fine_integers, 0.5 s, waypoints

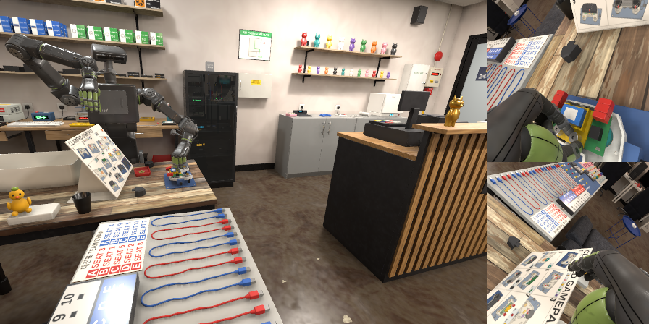R 425 -44 1106, 0 0 -100, 100 0 0, 96, tips 15 -12 123, 21 106 124, 4 106 125, -13 107 122, -28 104 102. L 565 312 804, -1 1 -100, -72 69 2, 1, tips 19 -36 124, 16 -60 124, 7 -44 69, -10 -40 61, -21 -40 55. Base. Camera 1747 138 1244, -86 40 -32, 41 91 4
42456,-4424,110633,22213,22205,-34,9600,1495,-1202,12307,2112,10564,12424,395,10632,12533,-1254,10667,12163,-2815,10435,10223,56530,31164,80428,12334,-28857,-244,74,1853,-3598,12365,1574,-5993,12412,661,-4351,6893,-979,-4037,6077,-2089,-4025,5504,0,0,0

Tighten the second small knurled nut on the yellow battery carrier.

42452,-4450,110626,22213,22204,-15,9600,1492,-1200,12307,2112,10562,12425,393,10631,12533,-1256,10666,12164,-2816,10434,10224,56386,31492,80454,20171,-24031,-238,267,1653,-3498,12365,1574,-6193,12412,652,-4350,7072,-984,-4044,6241,-2089,-3925,5648,-19,-23,-6
